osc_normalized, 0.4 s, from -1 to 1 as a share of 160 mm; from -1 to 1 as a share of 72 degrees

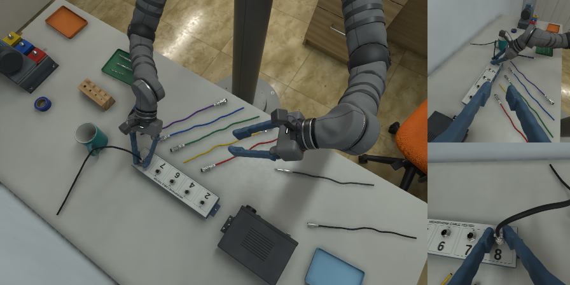R 686 -284 63, 69 -12 -72, -16 -99 1, 16. L 651 30 293, 2 -80 -60, -99 8 -14, 30. Camera 869 40 897, -32 -11 -94, -18 98 -5

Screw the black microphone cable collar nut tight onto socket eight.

[-0.004, -0.012, -0.001, -0.003, -0.002, -0.579, 0.82, 0.000, 0.001, 0.000, 0.000, 0.000, 0.000, 0.51]
